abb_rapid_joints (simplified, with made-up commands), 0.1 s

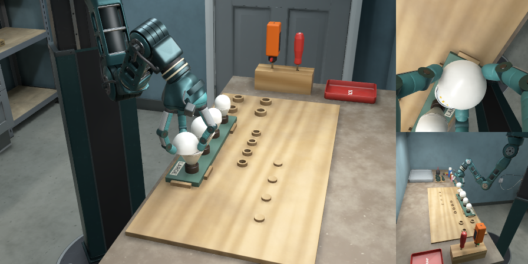R joints -3 16 121 25 -102 152, 464 65 129, 1 -1 -100, -72 -69 0, 55, tips 0 -35 152, 31 18 152, -31 18 152. Torso joints 719. Base. Camera 1313 -286 642, -81 36 -47, 42 91 -3
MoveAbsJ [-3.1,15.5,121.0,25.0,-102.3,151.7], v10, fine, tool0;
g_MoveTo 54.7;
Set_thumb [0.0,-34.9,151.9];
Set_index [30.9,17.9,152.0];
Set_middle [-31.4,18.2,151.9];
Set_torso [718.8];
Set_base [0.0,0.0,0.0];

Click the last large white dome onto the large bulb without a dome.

MoveAbsJ [-6.5,12.7,125.8,25.7,-104.5,153.1], v300, fine, tool0;
g_MoveTo 39.2;
Set_thumb [0.0,-27.7,149.8];
Set_index [21.9,12.8,149.0];
Set_middle [-22.4,12.1,148.9];
Set_base [-0.1,0.0,0.0];
